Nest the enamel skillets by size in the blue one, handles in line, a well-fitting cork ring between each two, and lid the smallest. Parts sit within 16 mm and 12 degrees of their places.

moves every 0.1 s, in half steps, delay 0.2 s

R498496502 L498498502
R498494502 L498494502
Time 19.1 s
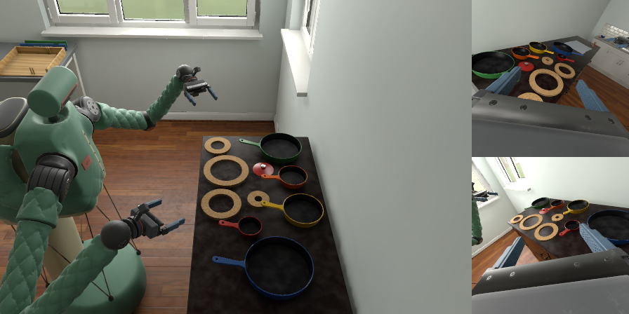C541 R451752469565528570573502432110e326810382 L470756649553525419417493444110e372841728

R496488502e502484498 L496488502e502492498
R496478502e502474498 L496480502e502482496
R496468502e502464498 L496470502e502472496
R498460502e504458498 L498462502e502464498
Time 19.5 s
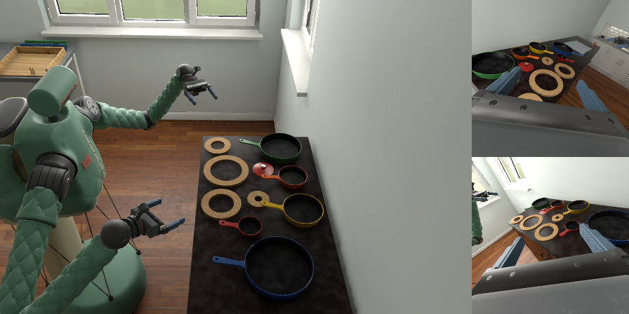C541 R451750469565528570573502432110e326809382 L470754649553525419417493444110e373841728

R498452502e504450496 L498454502e504456500
R498446502e506444494 L498448502e508454500
R496444502e508442494 L496444502e510452500
R496452502e504450496 L496454502e506458500
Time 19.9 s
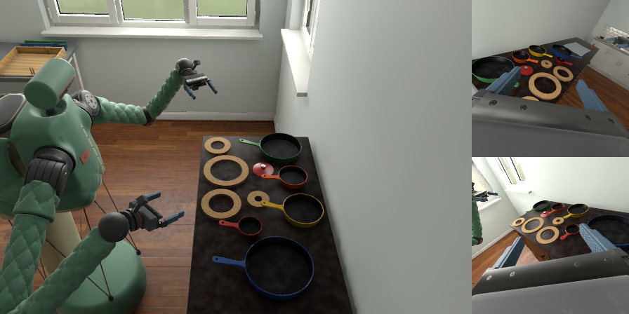C541 R451743469565528570573502432110e326801382 L470747649553525419417493444110e373833728

R498460502e502456498 L498462502e502464498
R498460502e502454498 L498460502e502462496
R496456502e502452498 L498458502e502460496
R496454502e504450498 L496456502e502460498
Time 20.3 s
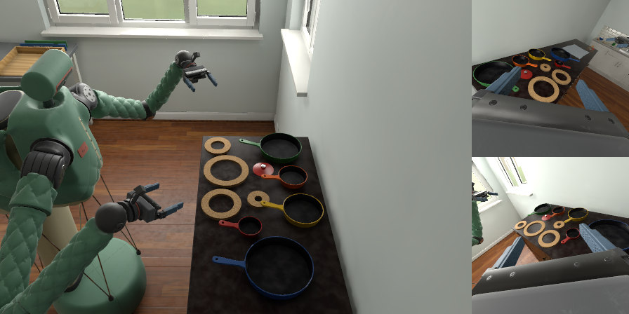C541 R451732469565528570573502432110e326791382 L470736649553525419417493444110e373823729

R498452502e504448496 L496454502e504458498
R498458502e504452498 L498458502e504460498
R496456502e504452498 L498456502e504460498
R496458502e502452498 L496458502e502462498
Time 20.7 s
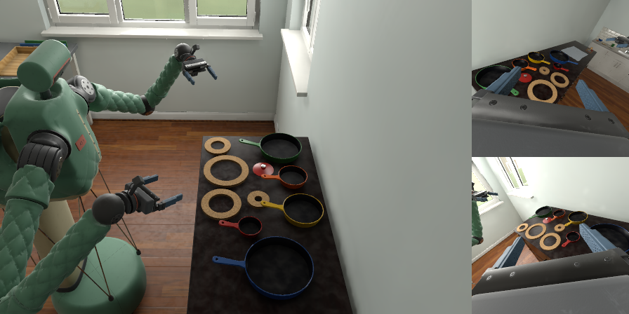C541 R451722469565528570573502432110e326782382 L469726649553525419417493444110e373813729

R496456504e504450496 L496456502e504460498
R496458504e504454498 L498460504e504464496
R498456502e504452498 L498458504e504462496
R498456502e504450498 L496458502e502460498
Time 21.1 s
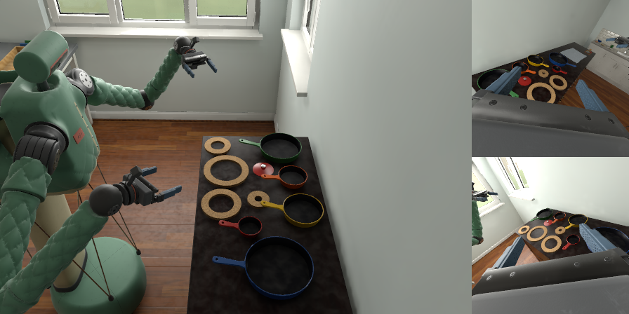C541 R451713469565528570573502432110e326773382 L469717649553525419417493444110e373804729

R496456502e502450498 L496458502e502460498
R496454502e504450496 L496456502e504458498
R498456502e504452498 L498458502e504460498
R498458502e504450498 L498458502e504460498
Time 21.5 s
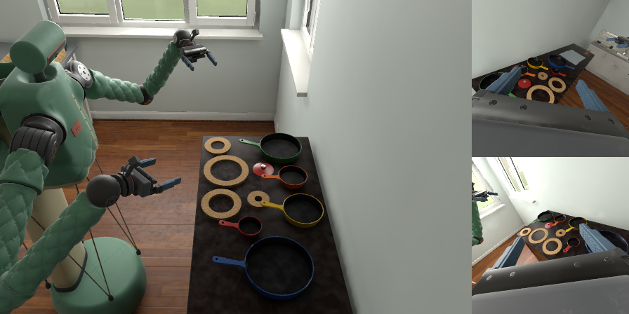C541 R451704469565528570573502432110e326764382 L470708649553525419417493444110e373796729

R496456502e502450496 L498458502e504460496
R496456502e504450496 L496458502e504462496
R496460502e504454498 L496460504e502462496
R496466502e500458500 L496466504e498466496
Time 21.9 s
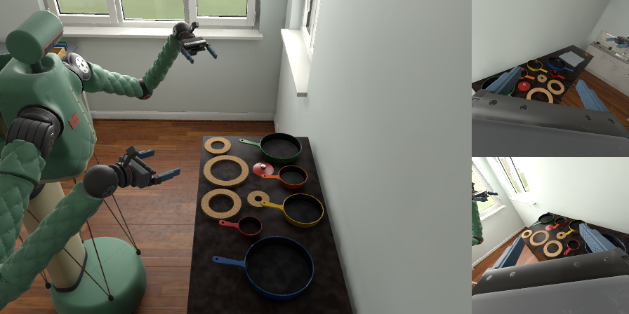C541 R451696469565528570573502432110e326755382 L470700649553525419417493444110e373787729

R496476504e500466500 L496476502e498476494
R496486504e502478498 L496488502e502490496
R498492502
hold
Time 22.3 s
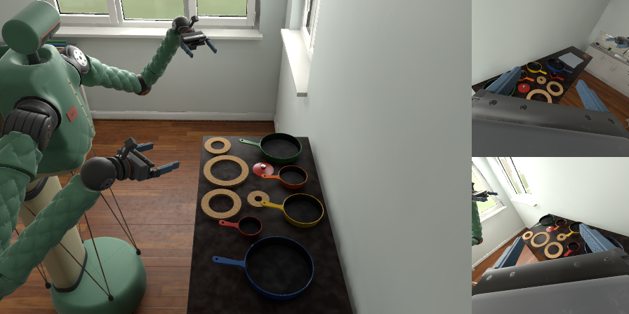C541 R451690469565528570573502432110e325748383 L469693649553525419417493444110e372779728

hold
hold
L496496502
Re510500500
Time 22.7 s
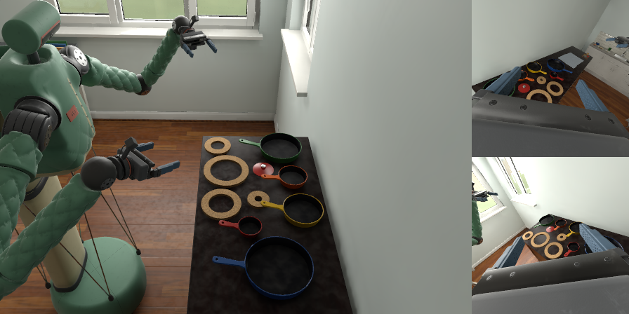C541 R451689469565528570573502432110e326748382 L470693649553525419417493444110e372779728

Re518514505
Re528526511
Re530530513
Re530530513
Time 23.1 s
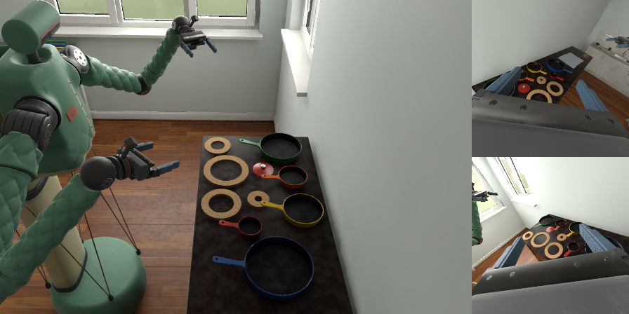C541 R451689469565528570573502432110e327750383 L469693649553525419417493444110e372779728

Re533530515
Re533532517
Re535534519
Re537534521
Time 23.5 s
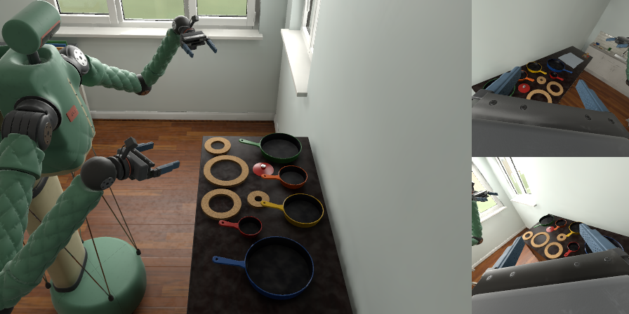C541 R451689469565528570573502432110e333758387 L470693649553525419417493444110e372779728

Re533526517
hold
hold
hold
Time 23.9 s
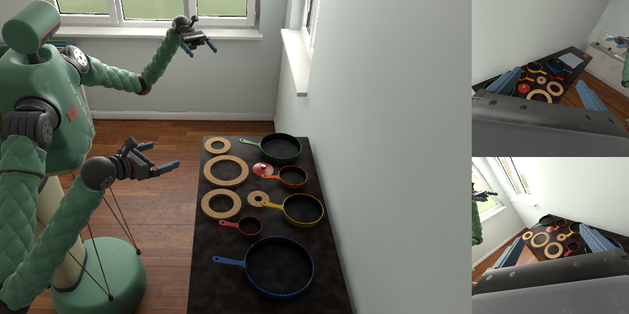C541 R451689469565528570573502432110e340766392 L470693649553525419417493444110e372779728

R507518522498500502500
R520540543496502504500
R528554559494502504500
R533564569494502504500
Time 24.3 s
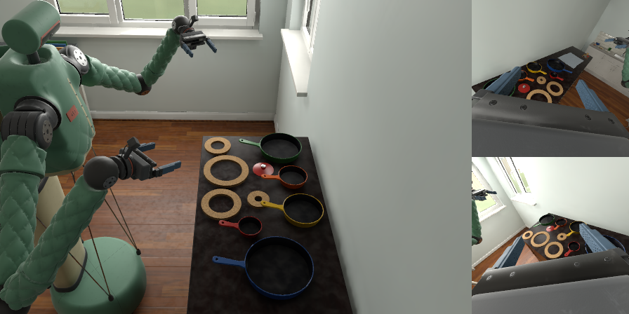C541 R453692472565530570573503431110e340766392 L469693649553525419417494444110e372779728

R535568571494502506500
R535570571492504506500
R535568573492504506500e540466487
R533566571494502504500e550480498
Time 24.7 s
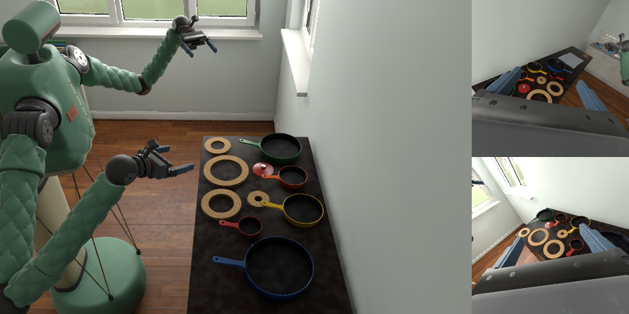C541 R460705485565534568572503430110e342762390 L470693649553525419417493444110e372779728

R535570573494502506500e564496510
R535570571492502506500e573520525
R537570571492502506500
R535568573494504506500
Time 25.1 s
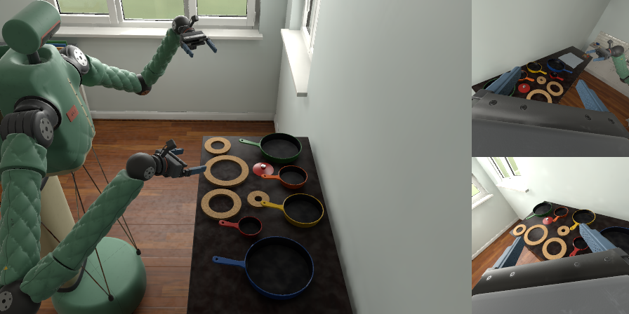C541 R469723502564542564570502429110e352758389 L470693649553525419417493444110e372779728

R535568573494504506500
R535568571492502506460
R535568569492502506460
R533568571494502506460
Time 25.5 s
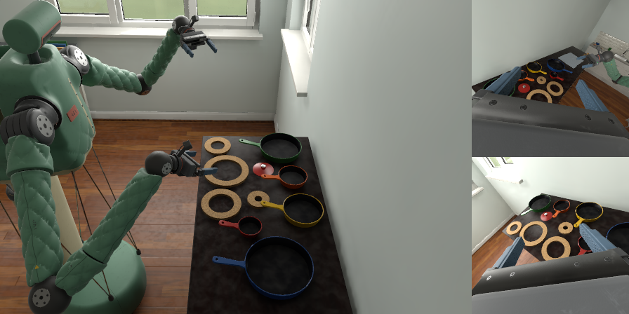C541 R478739518563548561568502427110e367769399 L470693649553525419417493444110e372779728

R535568569494502506460
R535570571494502506477
R534566567492504504500
R535568569492504506500
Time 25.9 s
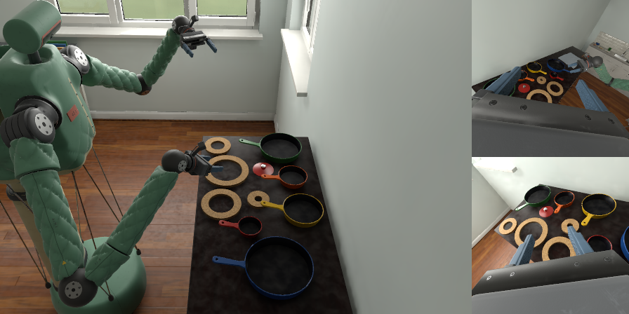C541 R487755534562554557567502426056e380781414 L470693649553525419417493444110e372779728

R535568569494504506500
R535570569494502506500
R535570569494502506500
R536566567494504506500
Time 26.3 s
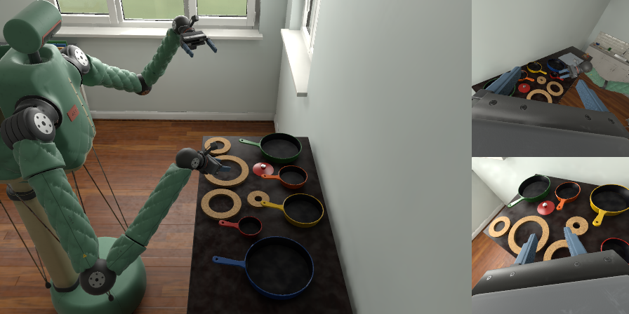C541 R494769547561559553565501424053e389791430 L470693649553525419417493444110e372779728

R534568565494504506500
R532570565494502504500
R532574561494502504500
R528574553494502504500
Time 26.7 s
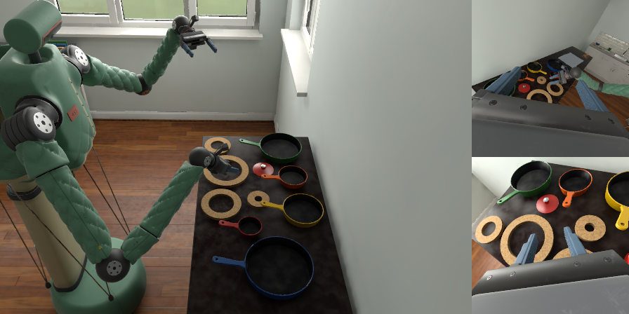C541 R504787565558565549564501423053e396798446 L470693649553525419417493444110e372779728

R517566535
R507550514
R500526502500500502500
R498506498
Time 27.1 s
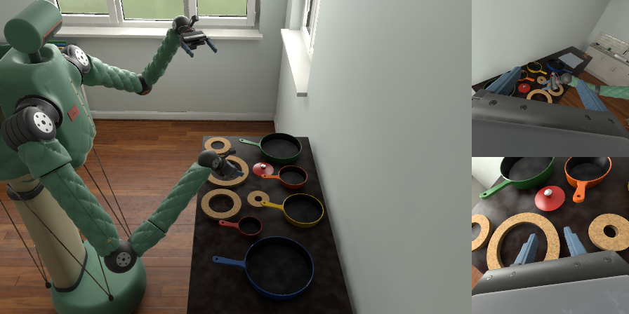C541 R509803575557568546563500422053e399803458 L470693649553524419417493444110e372779728

hold
hold
hold
hold
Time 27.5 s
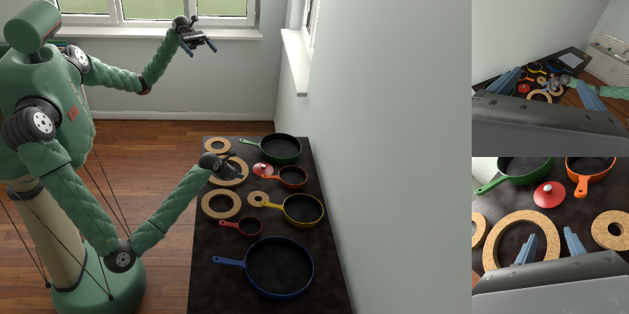C541 R509805575557569546563500422053e398804459 L469693649553525419417493444110e372779728

R498494496
hold
R496494496
hold
hold
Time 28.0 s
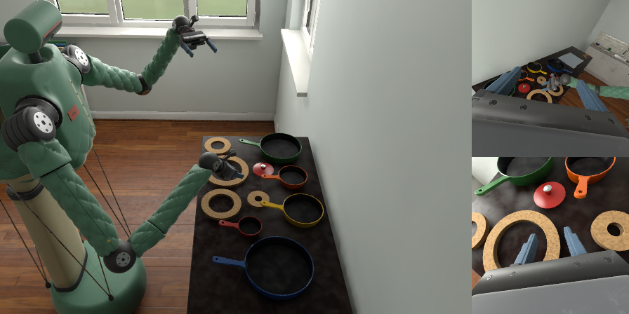C541 R509805575557569546563500422053e398804459 L470693649553524419417493444110e372779728

hold
R504514502
R508532508
R508540508
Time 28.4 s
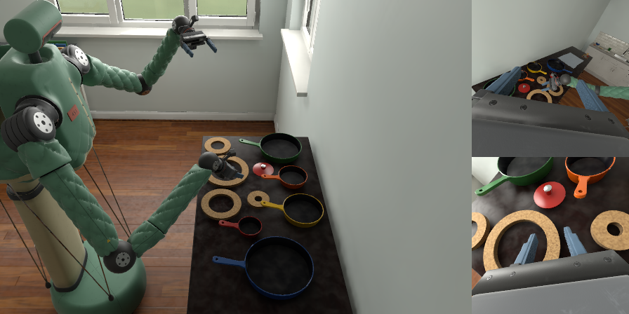C541 R509804575557569546563500422053e398804459 L470693649553524419417493444110e372779728

R506540506500502498494
R502536502
R498530500
R498514496
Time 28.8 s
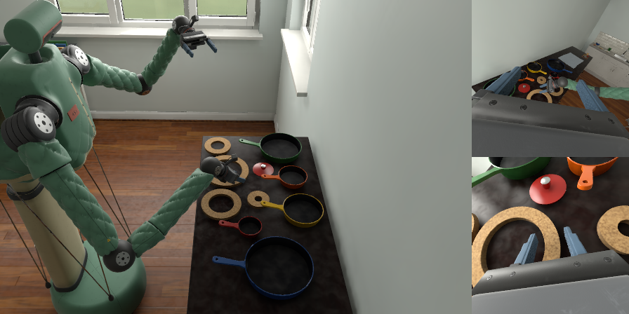C541 R511813577557568546563500422053e397806461 L470693649553524419417493444110e372779728

hold
R498498498
R498498500500500500460
R498496498500500500460
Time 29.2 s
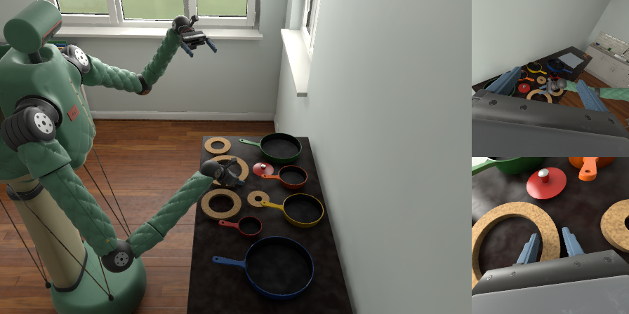C541 R511817577557568545562500422047e395807462 L469693649553524419417493444110e372779728

R498496498500500500470
hold
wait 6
R500472496
R502446490
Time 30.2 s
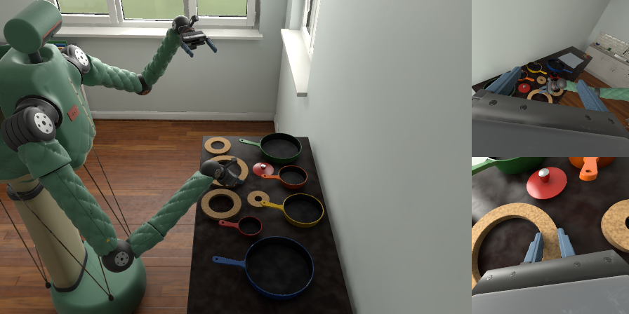C541 R511818577557568545562499422029e395807462 L470693649553524419417493444110e372779728

R509432468
R518432443
R527440421
R531458409
